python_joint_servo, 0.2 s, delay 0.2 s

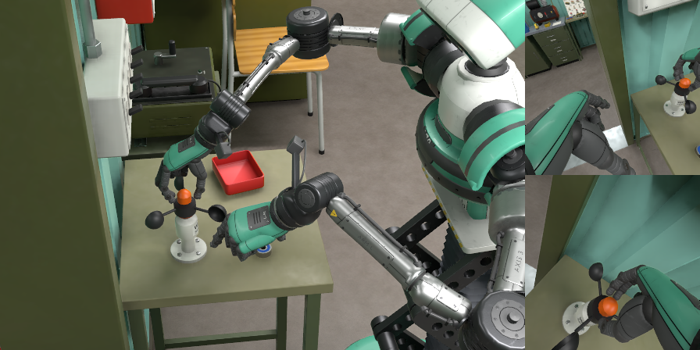R joints 87 38 -88 95 50 -71 66, 586 -108 161, -1 0 -100, 100 -5 -1, 37, tips 15 21 125, 24 73 125, 6 73 126, -10 40 64, -21 39 59. L joints 58 64 -45 123 66 -68 61, 483 150 256, -1 -41 -91, -100 0 1, 72, tips 15 12 123, 15 -106 124, 6 -44 74, -10 -40 67, -21 -39 60. Torso joints 286. Base. Camera 588 1137 1176, -10 -78 -62, -99 14 0
right.servo_j([1.512, 0.658, -1.532, 1.656, 0.879, -1.241, 1.159])
right.gripper.move(0.037)
right.move_thumb(0.015, 0.021, 0.125)
right.move_index(0.024, 0.073, 0.125)
right.move_middle(0.006, 0.073, 0.126)
right.move_ring(-0.010, 0.040, 0.064)
right.move_little(-0.021, 0.039, 0.059)
left.servo_j([1.012, 1.117, -0.790, 2.149, 1.158, -1.180, 1.067])
left.gripper.move(0.072)
left.move_thumb(0.015, 0.012, 0.123)
left.move_index(0.015, -0.106, 0.124)
left.move_middle(0.006, -0.044, 0.074)
left.move_ring(-0.010, -0.040, 0.067)
left.move_little(-0.021, -0.039, 0.060)
torso.move(0.286)
base.move(0.000, 0.000, 0.000)

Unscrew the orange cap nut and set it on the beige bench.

right.servo_j([1.493, 0.329, -1.489, 1.332, 0.818, -1.824, 1.923])
right.gripper.move(0.026)
right.move_thumb(0.015, 0.027, 0.125)
right.move_index(0.024, 0.068, 0.125)
right.move_middle(0.006, 0.067, 0.126)
right.move_ring(-0.010, 0.040, 0.066)
left.servo_j([1.011, 1.117, -0.791, 2.148, 1.157, -1.179, 1.067])
left.move_ring(-0.010, -0.040, 0.066)
